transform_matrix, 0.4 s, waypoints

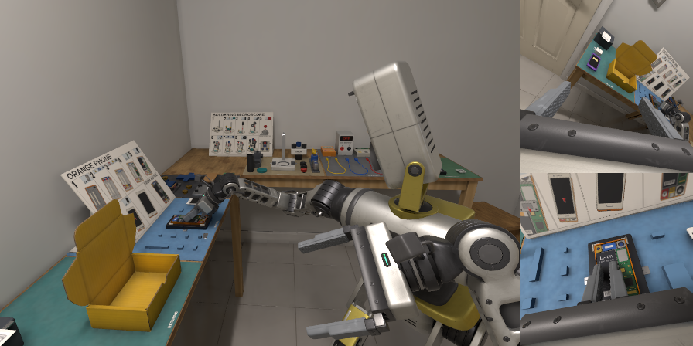R 315 -650 815, 57 -52 -64, -68 -74 0, 12. L 428 41 1034, 56 -71 -42, -57 -70 43, 110. Camera 686 258 1322, -58 -74 -34, -78 62 -2
right matrix: 0.469 -0.678 0.566 0.315 -0.433 -0.735 -0.522 -0.650 0.770 0.000 -0.638 0.815; gripper: 0.012
left matrix: 0.601 -0.567 0.563 0.428 0.005 -0.702 -0.712 0.041 0.799 0.431 -0.419 1.034; gripper: 0.110

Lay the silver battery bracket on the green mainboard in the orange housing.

right matrix: 0.644 -0.660 0.387 0.316 -0.564 -0.752 -0.342 -0.601 0.516 0.002 -0.856 0.832; gripper: 0.000
left matrix: 0.601 -0.568 0.563 0.427 0.005 -0.701 -0.713 0.041 0.799 0.431 -0.419 1.034
